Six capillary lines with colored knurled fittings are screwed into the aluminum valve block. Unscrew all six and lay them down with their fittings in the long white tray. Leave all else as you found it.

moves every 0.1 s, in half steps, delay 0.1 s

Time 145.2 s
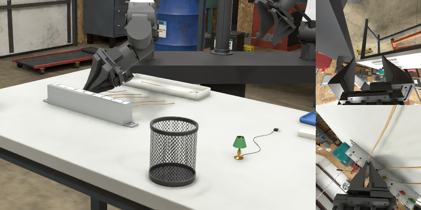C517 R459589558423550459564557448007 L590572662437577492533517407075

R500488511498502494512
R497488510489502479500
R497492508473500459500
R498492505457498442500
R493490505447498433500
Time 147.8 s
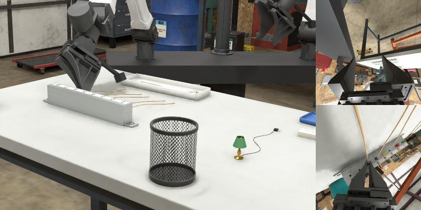C517 R459588558479554419573454450007 L590572662437577492533517407075

R494514507581508605500
R497510508579508604500
R499504509578508602500
R501500508566508590500
R503496507552506570500
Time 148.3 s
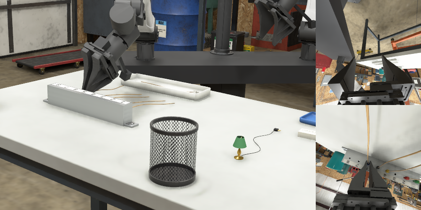C517 R459589559432556453572540444007 L590572662437577492533517407075

R506494510531504544500
R508488510513504523500
R506488509
hold
hold
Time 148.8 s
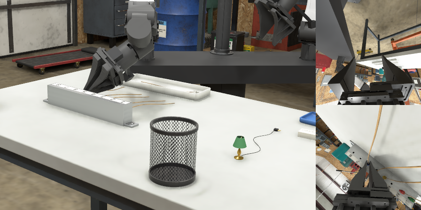C517 R459589559424551459565556448007 L590572662437577492533517407075

hold
hold
hold
hold
hold
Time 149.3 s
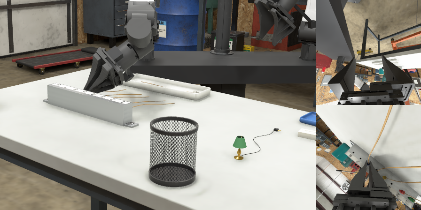C517 R459589559424551459565556448007 L590572662437577492533517407075

hold
hold
hold
R501488508499504498512
R496488506489502483500
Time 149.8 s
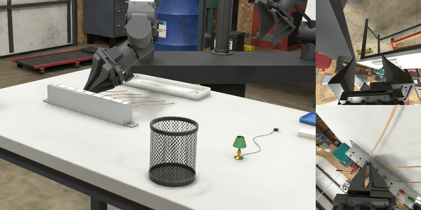C517 R459589559424551459565555448018 L590572662437577492533517407075

R497490503473500461500
R501488502456498444500
R496486500445498434500
R495484498439498430500
R496482495439496430500
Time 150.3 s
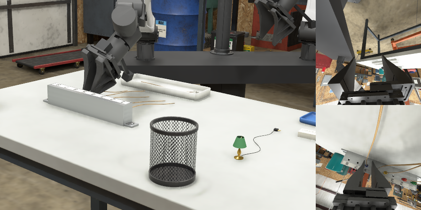C517 R459590559447562443579512440019 L590572662437577492533517407075

R500480496439494430500
R500478496441494429500
R501480497442494431500
R501494502445494429500
R500508506450496430500
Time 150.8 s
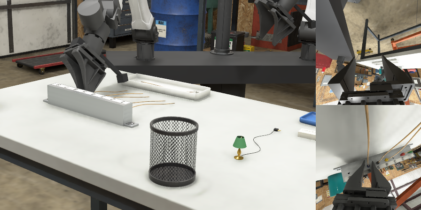C517 R459590558481553417570448451019 L590572662437577492533517407075

R499504507457496442500
R497502503468498457500
R498510505483498474500
R499520509495500487480
R501526508501500493500
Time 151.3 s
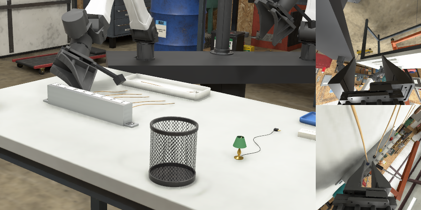C517 R459588559496535407553421468009 L590572662437577492533517407075

hold
hold
hold
hold
hold
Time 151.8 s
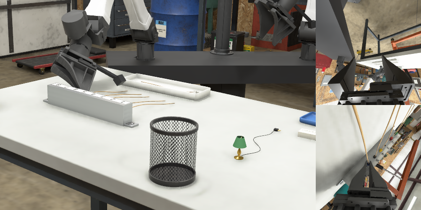C517 R459588559496535406552421468007 L590572662437577492533517407075

hold
R499502498518502523500
R496484491534504551500
R491498493558508578500
R490514497572508592500
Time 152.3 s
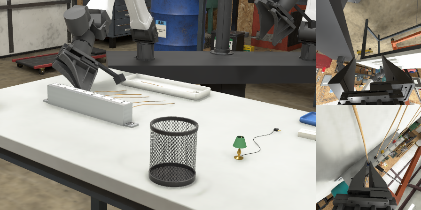C517 R459588558486548413567440456007 L590572662437577492533517407075

R493516503577508600500
R496514506579508604500
R499508507579508604500
R503502507577508600500
R505498507567508585500
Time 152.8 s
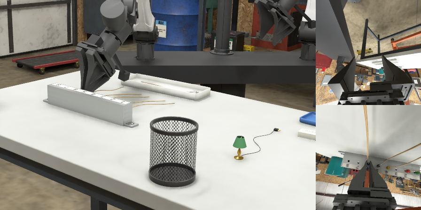C517 R459589558440559447577526441007 L590572662437577492533517407075

R506494504551506568500
R509492505531504544500
R509490505513502521500
R508488503
hold
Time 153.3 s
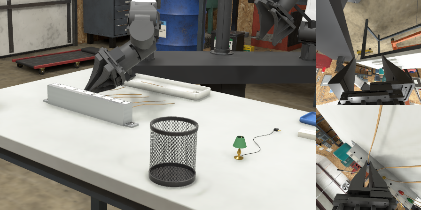C517 R460589560423550461563558449007 L590572662437577492533517407075

hold
hold
hold
hold
hold
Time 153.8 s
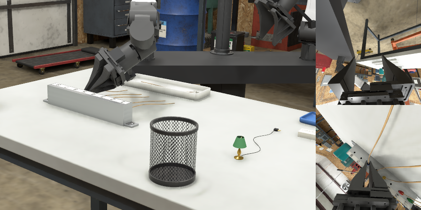C517 R460589560423550461563558449007 L590572662437577492533517407075

hold
hold
hold
R507484501498502501500
R510478503498502494500
R505470502498500490500
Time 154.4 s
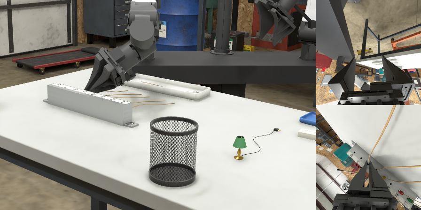C517 R460588560423550461563558449007 L590572662437577492533517407075

R502466499497496486500
R503464501497490482500
R499460503494484479500
R494454507492478475500
R494452507493472473500
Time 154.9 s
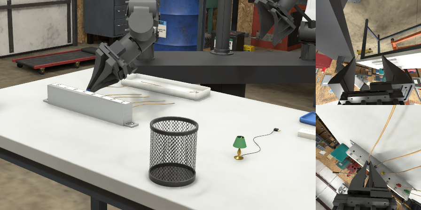C517 R461585560432559457573550453007 L590572662437577492533517407075

R498452505492464471500
R504458505494458470500
R509464507497450471500
R514468507498444473500
R517474515501438476500
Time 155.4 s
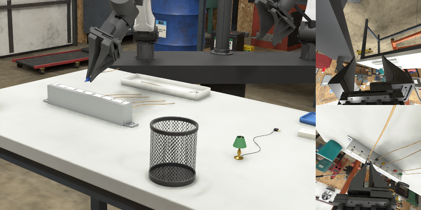C517 R461578562460570441592532476007 L590572662437577492533517407075

R521476520504436479500
R526472517501436482500
R535468516501436487500
R550474523502436488500
R564484530504434490500
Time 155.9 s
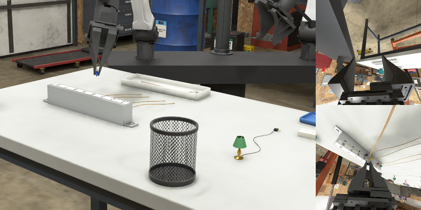C517 R467575565501575434596518521007 L590572662437577492533517407075

R582498542507432491500
R596508556510434492500
R620514562511438495500
R639512556509442496500
R646504547504450498500
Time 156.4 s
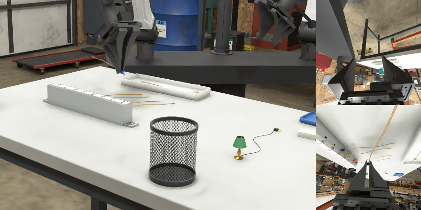C517 R487578574533578448577510563007 L590572662437577492533517407075

R639500541499460498500
R625498542500472500500
R611498539500480500500
R595498537500486500500
R581498534500490500500
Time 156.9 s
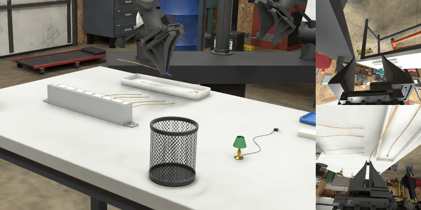C517 R513579582545579459560507580007 L590572662437577492533517407075

R566498529
R554496521497496499500
R540494518
R529492514
hold
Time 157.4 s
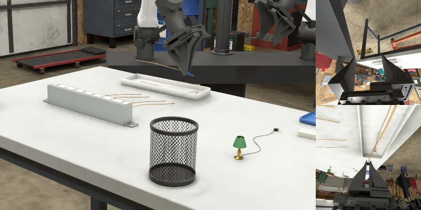C517 R525580587548579462556506583007 L590572662437577492533517407075

hold
hold
hold
R504494498496500495500
R503498497493500492500
R509508501490498487500
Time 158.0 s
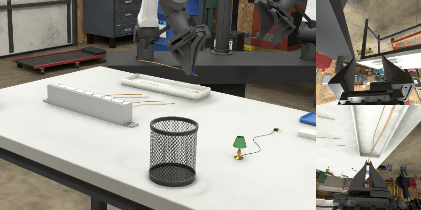C517 R527581588548579462556506583007 L590572662437577492533517407075

R512516502490498485500
R512522502490498485500
R509526501490500487500
R505536502495500489500
R502546506501500491500
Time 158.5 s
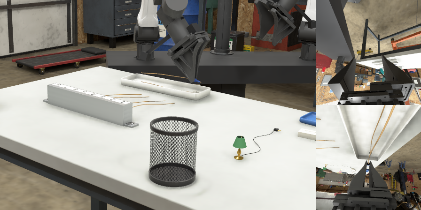C517 R529587588555572459555506583007 L590572662437577492533517407075

R502540504
R501536502
R500532504
R499528507
R499522507
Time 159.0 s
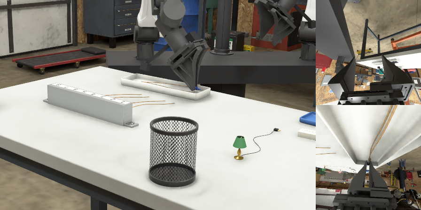C517 R530592588557570458555505583007 L590572662437577492533517407075

hold
hold
hold
hold
R500520504504500498510
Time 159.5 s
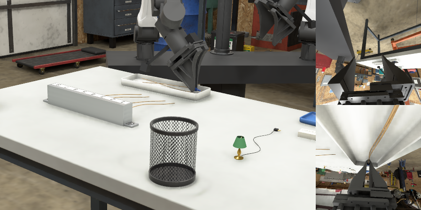C517 R530592588558570458555505583007 L590572662437577492533517407075

R500520504504500498507
hold
hold
R499508503
R497480497499500498500
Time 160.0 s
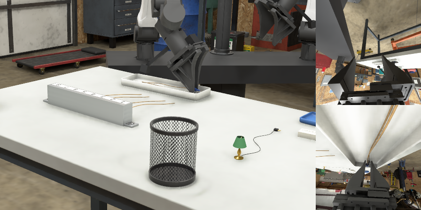C517 R530593589558570458555505584014 L590572662437577492533517407075

R494446490495500498500
R488416486
R480390482492504497500
R459376478493516488500
R436376474494528479507
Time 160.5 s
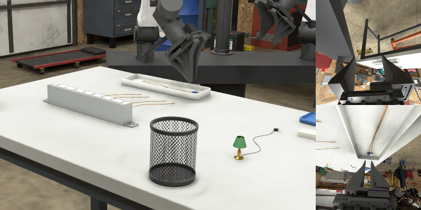C517 R526580587557569456557504582014 L590572662437577492533517407075

R421404476496540469500
R420438478498546464500
R425460481498550462500
R428474482499552460500
R425480481499554460500
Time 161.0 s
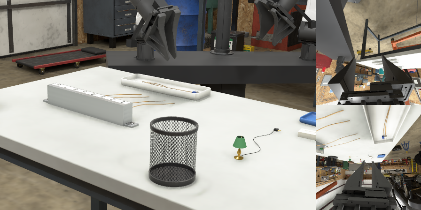C517 R510568582554555437580488559021 L590572662437577492533517407075

R422482478498554462500
R422486478496554463500
R424490477496554463500
R424508477499554461500
R421522476503554460500
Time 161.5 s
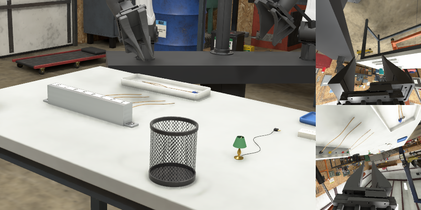C517 R494567577539542418590464525021 L590572662437577492533517407075

R417526471503554460500
R416530467503556460500
R416532467503554460500
R417532467502554462500
R419528464499550466500
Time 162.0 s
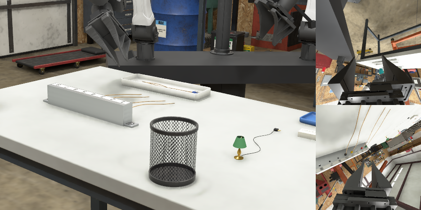C517 R478570570516534407579439492021 L590572662437577492533517407075

R423522460496546469500
R428526460495540472500
R436530459497536476500
R447532459495532478500
R459536458497526482500
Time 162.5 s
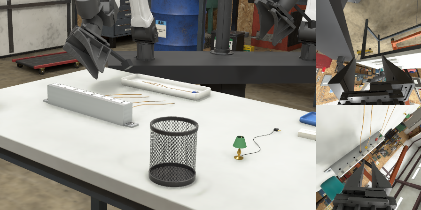C517 R465577563496532405560425472021 L590572662437577492533517407075

R473534461497520486500
R485534467
R492526475498508494500
R499520481
R503512486
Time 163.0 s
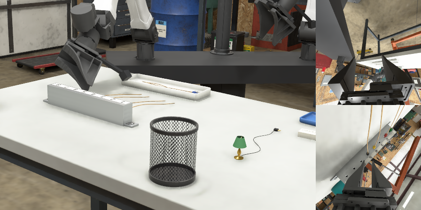C517 R462583557489532406552421468021 L590572662437577492533517407075

hold
hold
hold
R506504487
R508508484
R513514480
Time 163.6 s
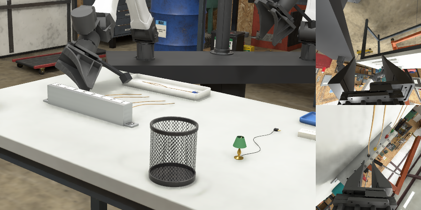C517 R462584556490532406552421468021 L590572662437577492533517407075

R517518478
R517520478
R517518478
R512514482
R508508484
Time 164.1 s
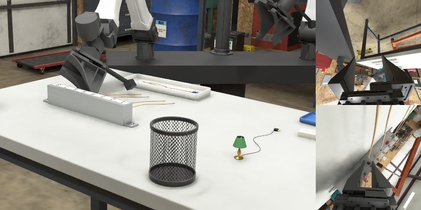C517 R465588553490532406552421468021 L590572662437577492533517407075

R506504489
hold
R503502492
R501502493499500498478
hold
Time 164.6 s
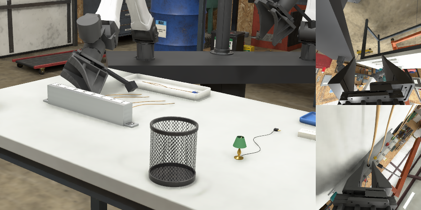C517 R466588553490532406552421468019 L590572662437577492533517407075

R503502492
hold
hold
hold
R501490491514502524500
R498484490534506551500
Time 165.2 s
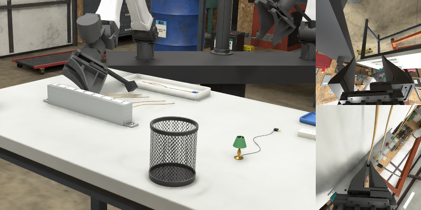C517 R466588553490532406552421468008 L590572662437577492533517407075

R496500495558508578500
R496518500572508592500
R497520503577506598500
R498518505577506600500
R500510506578506602500
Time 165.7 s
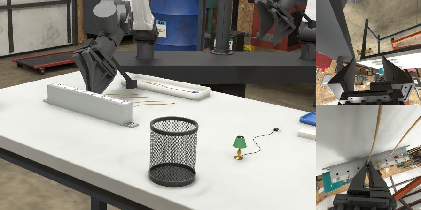C517 R465589553460555427579481442008 L590572662437577492533517407075

R504502505575508601500
R506496504565506586500
R508496503550504566500
R511504506532502541500
R510512509520502522500
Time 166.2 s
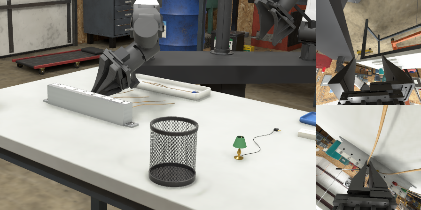C517 R464590554424546454565555448008 L590572662437577492533517407075

R511510506510500509500
hold
hold
hold
hold
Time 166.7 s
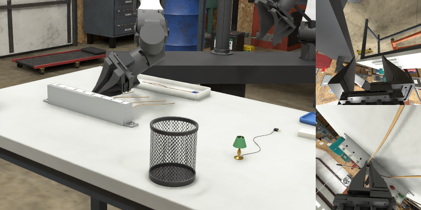C517 R464590554422544456562560449008 L590572662437577492533517407075

hold
R509508507505500502512
R507498506496500491500
R502490506485500474500
R502490506470498454500
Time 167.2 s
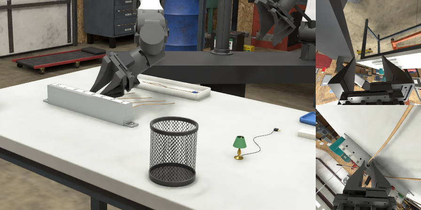C517 R464590554423545455564557448020 L590572662437577492533517407075

R505486502456496440500
R501478497444496432500
R498476496439496430500
R500472494439496430500
R501474493439496430500
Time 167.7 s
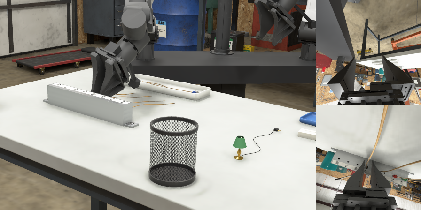C517 R465590554448558437580507441020 L590572662437577492533517407075

R504476494439496430500
R505478496442494431500
R503496501445494429500
R502512504450496430500
R500508504456496440500
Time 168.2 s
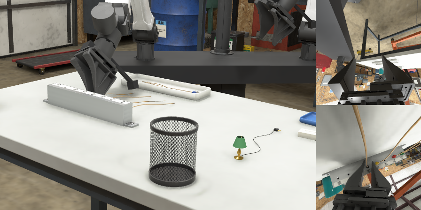C517 R466591554479547414569445453020 L590572662437577492533517407075

R500498500465498456500
R498486496486500486500
R497486497509502518480
R491508499541506554500
R493516499568506583500
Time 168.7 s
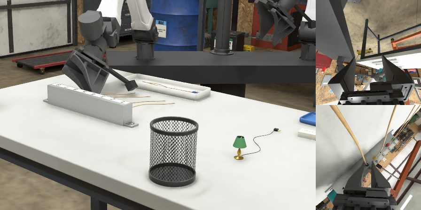C517 R466588553486537408560429463008 L590572662437577492533517407075

R491520499582508603500
R492514501586508612500
R492504497584508613500
R493492494578508609500
R498484490564508593500
